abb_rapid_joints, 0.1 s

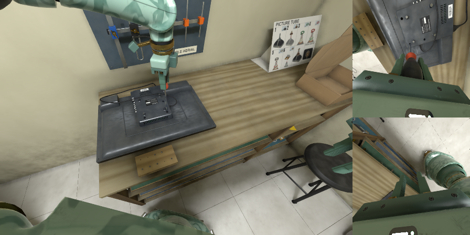R joints 95 81 -69 136 -124 126 101, 355 -328 968, -1 1 -100, -100 0 1, 30. L joints 133 20 -128 86 144 -82 164, 565 136 956, 2 2 -100, 100 0 2, 35. Torso joints 238. Base. Head 11 53. Camera 183 15 1263, 59 12 -80, 20 -98 0
T_ROB_R: MoveAbsJ [95.5,81.1,-68.6,136.0,-123.9,125.5,101.4], vmax, fine, tool0;
T_ROB_R: g_MoveTo 29.8;
T_ROB_L: MoveAbsJ [133.1,19.8,-128.3,86.0,144.4,-81.6,164.0], vmax, fine, tool0;
T_ROB_L: g_MoveTo 34.7;
Set_torso [237.7];
Set_base [0.0,0.0,0.0];
Set_head [11.5,52.8];

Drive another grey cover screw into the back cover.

T_ROB_R: MoveAbsJ [95.5,81.1,-68.6,136.0,-123.8,125.6,101.4], vmax, fine, tool0;
T_ROB_L: MoveAbsJ [133.1,19.8,-128.1,85.6,145.0,-82.1,163.6], vmax, fine, tool0;
T_ROB_L: g_MoveTo 0.0;
Set_base [0.0,0.1,0.0];
